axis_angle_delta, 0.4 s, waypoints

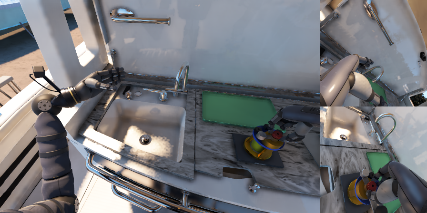R 434 -335 148, 0 0 -100, 74 67 0, 11, tips 15 28 125, 15 65 126, 7 43 74, -10 40 66, -21 39 60. L 519 204 256, 14 -99 7, -99 -13 7, 96, tips 15 12 123, 21 -106 124, 4 -106 125, -13 -107 122, -28 -104 102. Base. Camera 130 10 542, 69 9 -72, 12 -99 0

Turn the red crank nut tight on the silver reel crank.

right position: 0.0 0.0 0.0; gripper: 0.0; thumb: 0.4 3.7 -1.6; index: 0.6 -3.5 -1.6; middle: 0.0 0.0 -0.3; ring: 0.0 0.0 -0.3; little: 0.1 0.0 -0.3
left position: 0.0 0.0 0.0; rotation: -0.04 -0.09 1.00 0.5
base: 0.0 0.0 -0.1
